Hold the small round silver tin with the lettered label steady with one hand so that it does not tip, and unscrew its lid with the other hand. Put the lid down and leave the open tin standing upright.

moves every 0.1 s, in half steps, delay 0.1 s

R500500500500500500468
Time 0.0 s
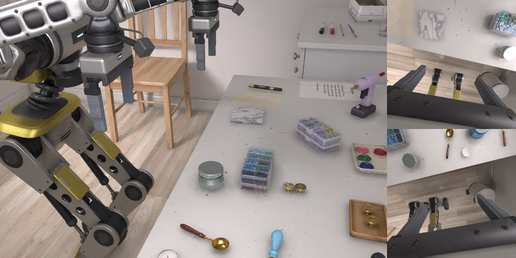C529 R459585418500600500472500404110e389548411 L505594513500600500472500404110e491554582

R502500501500506500500 L501500498
R503500503500514500500e507506498 L500500494499500498500
R508498507500530500500 L498500487496502493500
R514498508500548500500 L498498480493504488500
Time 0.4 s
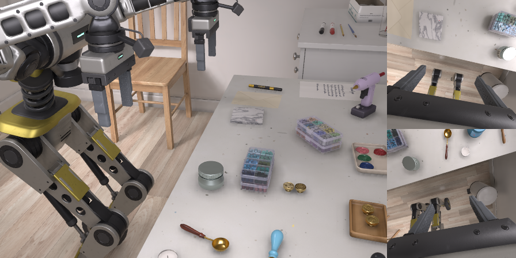C529 R460585418500600500460500408078e391548410 L505594511503600499472499404110e491554581

R521496513500570500500 L497498474491504483500
R526496516500588500500 L496498465490504478500
R530496519500600500500 L495498461489506476500
R532496520500604500500e524470516 L496496459487506475500
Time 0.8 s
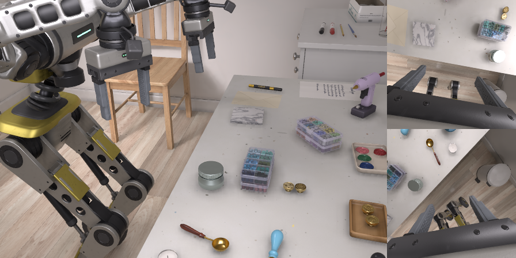C529 R466584422500600500414500450078e396544412 L504593504518598491468497405110e490553580

R532494520500606500500e527478514 L496496459486506477500
R531494522501606498500e528488511 L494496458488506478500
R530496519500604500500e527484514 L494496458489506476500
R530496519500604500500e526476518 L494494458487506475500
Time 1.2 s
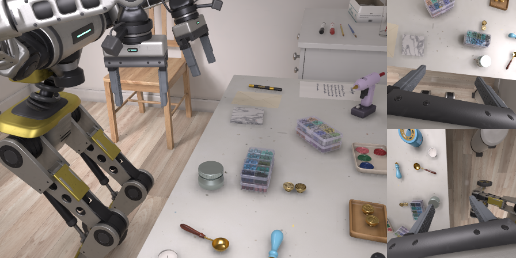C529 R472583426499600500404499527078e402539416 L503592495535592481463495407110e489551577

R532494520500606500500e527486514 L495494461487506475500
R530494519500606500500e529490513 L496494459487506475500
R530498519500606500500e526484518 L494496458489506476500
R532496520499606498500e528490517 L493494460489506476500
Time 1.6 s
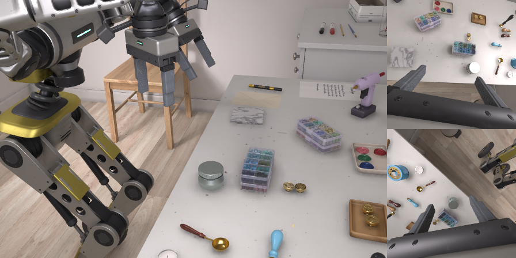C529 R479582431499600500453499589078e409536420 L502591486551581471457494410110e488550573

R532494520498606499500e529494515 L493492460487506475500
R530496519500604500500e529486521 L494494458487506475500
R530496519500604500500e528492519 L494494458487506475500
R530494519500606500500e530496518 L493492460489506476500
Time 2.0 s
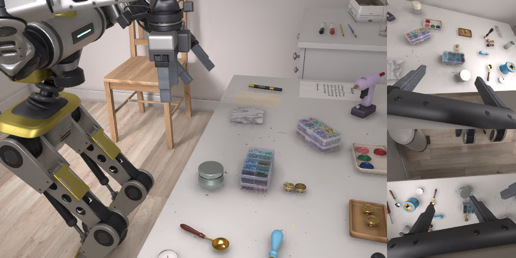C529 R486581435500600500531500595078e415534424 L501590477563566461452494412110e486549567

R532496520500606500500e528488523 L491492460489506476500
R532496520501606498500e529492521 L491494460487506475500
R530494519500606500500e527496521 L493492460487506475500
R530496519500604500500e530492526 L493492460489506476500
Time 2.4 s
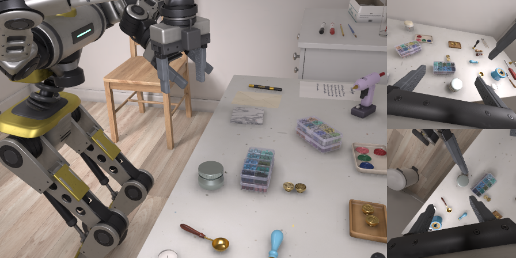C529 R493580440500600500591500542078e422532429 L499588468573549452447495415110e484549561

R532496520498604499500e531498522 L491492462489506476500
R532494520500606500500 L491492462486506477500
R528496519500600500500 L493492462488506478500
R526496518500590500500e525502522 L492494466490506478500
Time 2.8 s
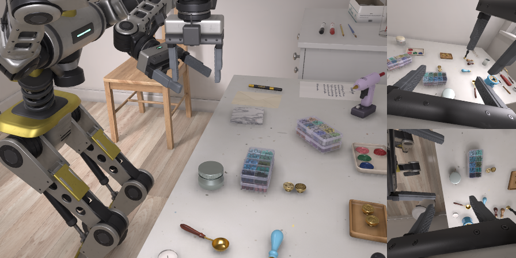C529 R500579444500600500594500466078e429531435 L497586459578531445443498418110e481550554

R521496515500574500500e521506515 L492494472491504483500
R518498510500560500500e516502515 L494494479491504487500
R512498508501542498500 L496496486495504490500
R507500504500526500500 L497498491498502493500
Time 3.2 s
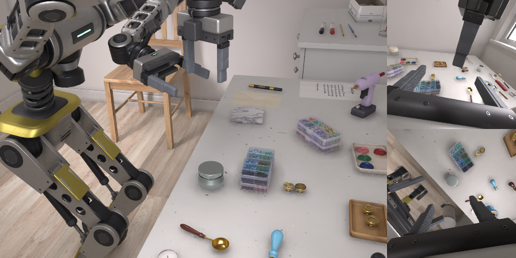C529 R503578447500600500568500427078e432532438 L496585454578519441440499420110e480552550

R504498501500514500500
L501500498
hold
L500500500
hold
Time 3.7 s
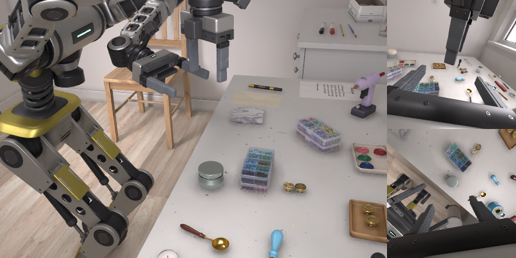C529 R504578447500600500564500423078e433531439 L496585453579518441440500420110e479552549

R500504500 L500502500
R500512500e499510502 L500510500e500512500
R500522500e499522502 L500522500e500524500
R500532500e499534502 L500532500e500534500
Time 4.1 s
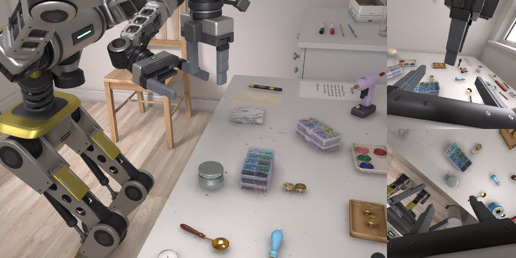C529 R504581447500600500564500423078e433534439 L496588453579518441440500420110e479555549

R500540500e500542500 L500540500e500540500
R500548500e501546498 L500550500e501546498
R500554500e499544496 L500554500e501548498
R500548500e501542498 L500548500e501544498
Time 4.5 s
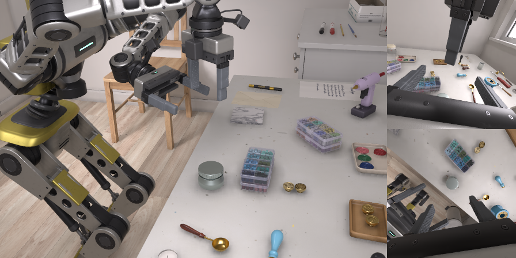C529 R504591447500600500564500423078e433544438 L496598453579518441440500420110e479565549

R500540500e500540500 L500542500e500540500
R500540500e500540500 L500540500e500540500
R500538500e500540500 L500538500e500538500
R500538500e500540500 L500538500e500540500
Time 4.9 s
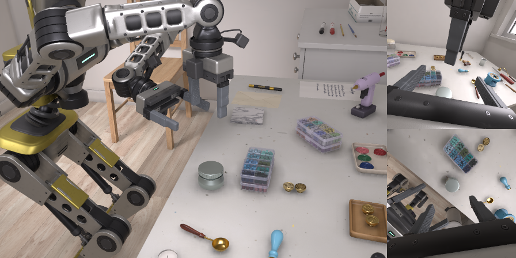C529 R504601447500600500564500423078e433553438 L496608453579518441440500420110e479574548

R500540500e500540500 L500540500e500540500
R500540500e500540500 L500540500e500540500
R500540500e500540500 L500538500e500538500
R500540500e500540500 L500538500e500540500
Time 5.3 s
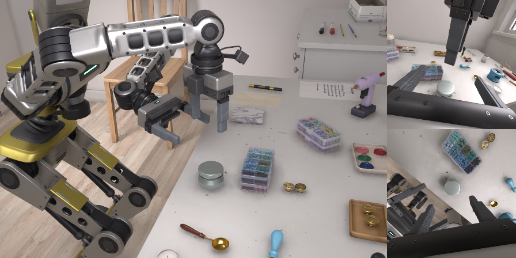C529 R504609447500600500564500423078e433562438 L496616453579518441440500420110e479583548

R500540500e500540500 L500540500e500540500
R500538500e499538502 L500538500e500538500
R500538500e499538502 L500538500e500538500
R500538500e500540500 L500540500e500540500
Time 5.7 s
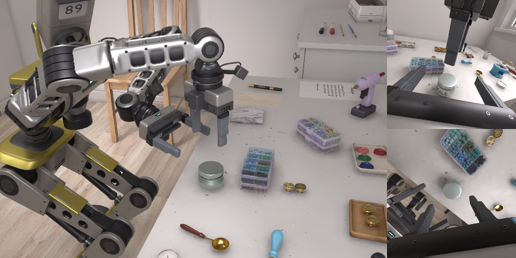C529 R504618447500600500564500423078e433570438 L496625453579518441440500420110e479591548

R500538500e500540500 L500540500e500540500
R500538500e500540500 L500538500e500540500
R500532500e501538502 L500532500e499536502
R500524500e501532504 L502524501e499530502
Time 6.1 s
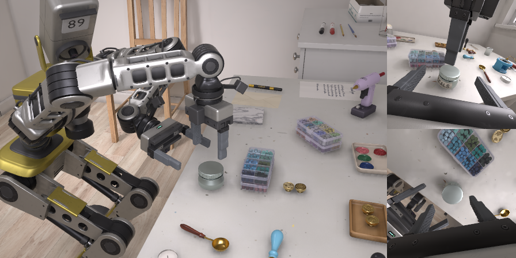C529 R504627447500600500564500423078e433579438 L496633453579518441440500420110e479600549

R500512500e501518502 L500512500
hold
hold
hold
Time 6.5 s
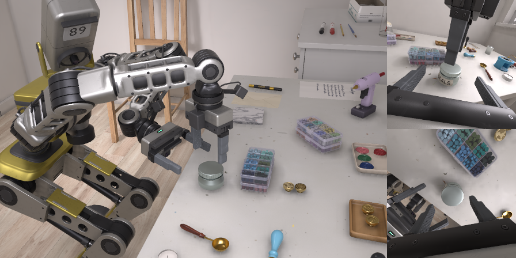C529 R504628447500600500564500423078e433581439 L496635453579518441440500420110e479602549

R500502500
hold
R500506500 L505506497500500500476
R502514501 L513512491
R502524499 L524522482
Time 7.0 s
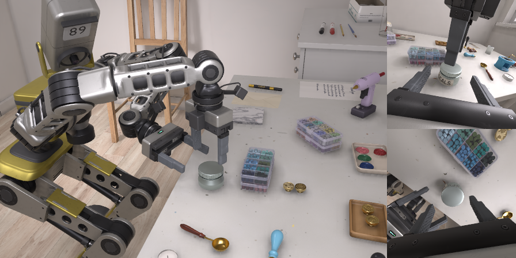C529 R504629447500600500564500423078e433582438 L497636452579518441440500420086e479603548

R502534499 L535532475498500499500
R502538499 L538534472
R502534499 L535532475
R502524499 L527524481
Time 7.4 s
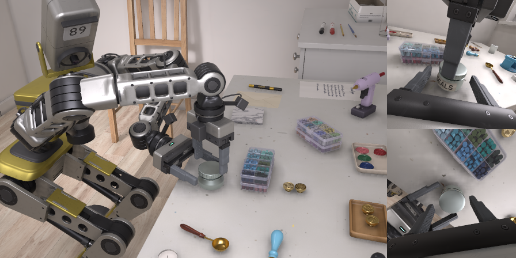C529 R505637447500600500564500423078e433584437 L505643447579517441440500420086e479609545

R500518500 L516516488
R500510500 L508508494
L503504497
hold
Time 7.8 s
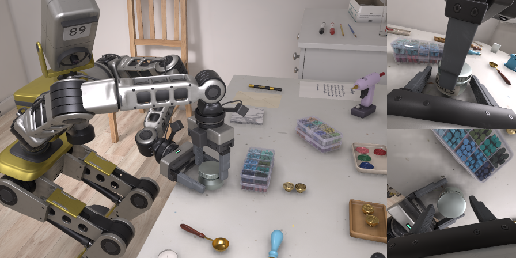C529 R505639447500600500564500423078e433585436 L507645445579517441440500420086e478611544

hold
hold
R500500500500500500460 L500500500500500500460
R500500500500500500460 L500500500500500500460
R500500500500500500460 L500500500500500500460
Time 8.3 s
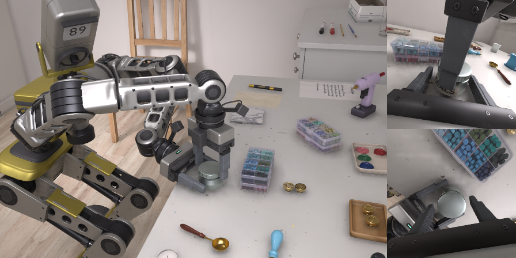C529 R505639447500600500564500423060e433585436 L507645445579517441440500420062e478611544

R500500500500500500490 L500498500500500500490
R500500500500500500490 L500498500500500500490
R500500500500500500490 L500500500500500500490
R500500500500494500500 L500500500
R500500500498480499500
R500500500498460499500
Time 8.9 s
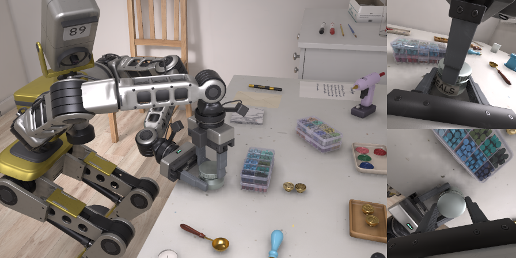C529 R505639447500600500566500425060e434585436 L507645445580517442441500419062e478611543

R500500500500438500500
R500500500500416500500
R500500500500400500500
R500500500500392500500
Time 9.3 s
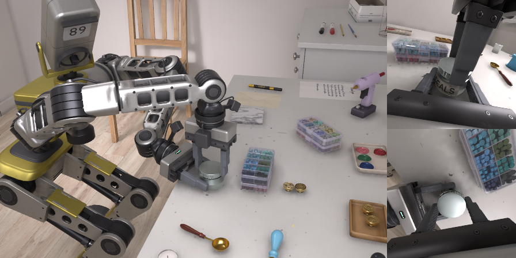C529 R505639447500600500594500466060e434588434 L507645445579517442441499419062e478611544

R500500500500390500500
R500500500500390500500e502510494
R500500500500390500500
R500500500500392500500
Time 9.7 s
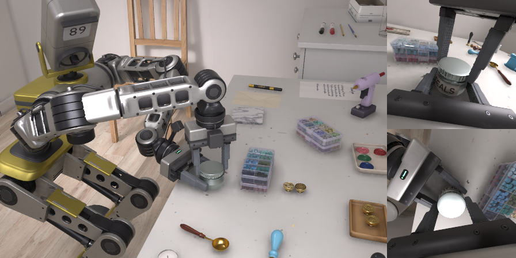C529 R505639447500600500593500538060e434590433 L507645445579517441440499420062e478611544

R500500500500392500500
R500500500500390500500
R500500500500390500500e502506499
R500500500500390500500
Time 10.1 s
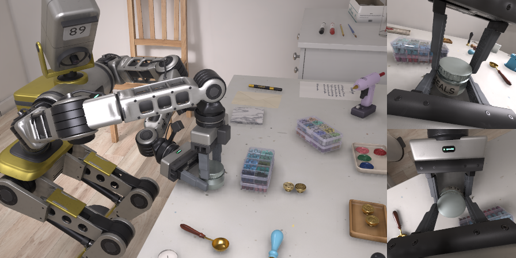C529 R505639447500600500534500594060e435593431 L507645445579517441440499420062e478611544

R500498500500390500500
R500500500500392500500
R500500500500392500500
R500500500500390500500
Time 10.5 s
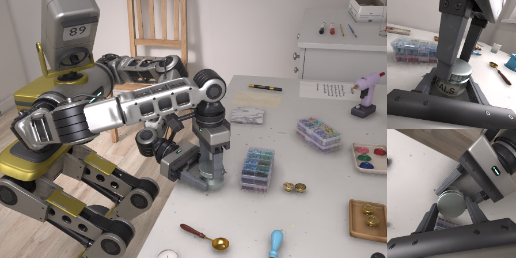C529 R505639447500600501445499583060e435596430 L507645445579517441440499420062e478611544

R499500502498390499500
R499500502498390499500e502502501
R500500500500390500500
R502498501499390502500
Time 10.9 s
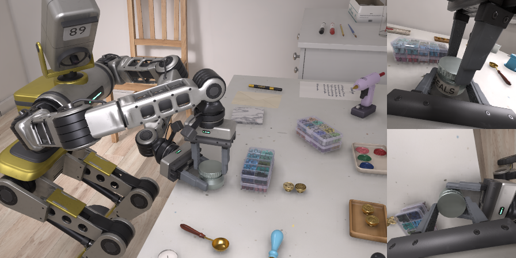C529 R505639447500600500401500515060e436597430 L507645445579517441440499420062e478611544

R500498500499392502500
R499500502500392500500
R500500500500390500500
R500500500500400500500e502500501
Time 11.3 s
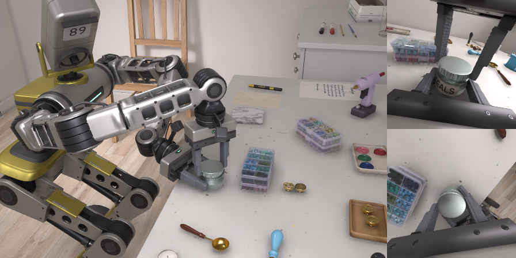C529 R505638447500600500416500446060e436599429 L507645445579517441440499420062e478611544

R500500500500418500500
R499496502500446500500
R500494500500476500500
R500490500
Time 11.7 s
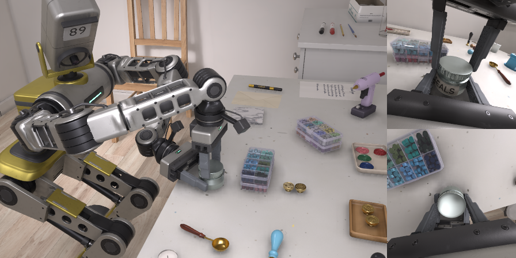C529 R505638447500600500463500407060e437599429 L507645445579517441440500420062e478611544

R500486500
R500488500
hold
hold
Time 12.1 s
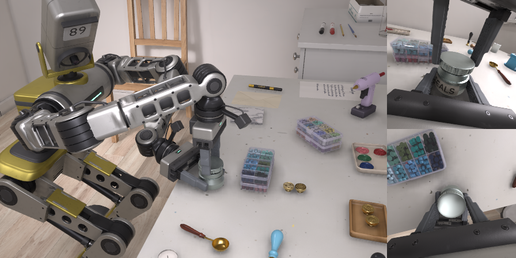C529 R505635447500600500465500406061e437598430 L507645445579517441440500420062e478611544

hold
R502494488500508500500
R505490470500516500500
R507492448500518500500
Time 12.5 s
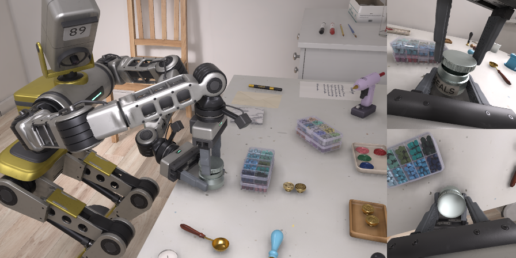C529 R505634444500600500460500408061e437598430 L507645445579517441440500420062e478611544

R510498432500518500500
R510514426498518499500
R511528430498518499500
R510540447500518500500
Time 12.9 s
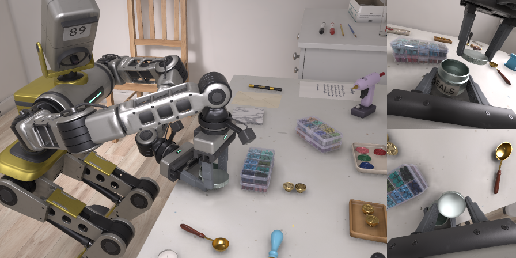C529 R508637428500600500447500415060e438600430 L507645445579517441440500420062e478611544

R507546464500518500500
R503544478498518499500
R502536488500518500500
R501524496500510500500
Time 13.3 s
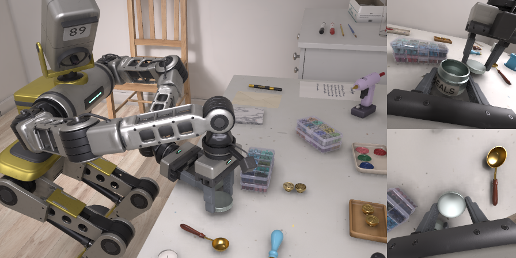C529 R509646423500600500436500423060e438605428 L507645445579517441440500420062e478611544

R500514500
R499506502
hold
hold
R500502500500500500521 L500500500500500500534
